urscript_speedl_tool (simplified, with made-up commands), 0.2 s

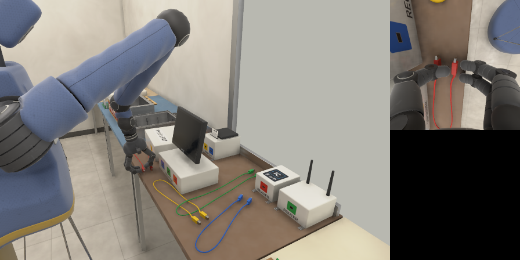R -264 648 1102, 19 98 9, -89 21 -41, 18, tips 0 -21 158, 15 20 160, -15 20 160. Base. Camera 658, 0 37 93, 100 0 0

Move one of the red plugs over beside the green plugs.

speedl(in_tool([0.000, 0.003, 0.002, 0.00, 0.00, 0.00]), a=5)
rq_move(227)
set_thumb([0.000, 0.011, 0.000])
set_index([0.000, -0.011, 0.000])
set_middle([0.000, -0.011, 0.000])
set_base([0.000, 0.000, 0.00])
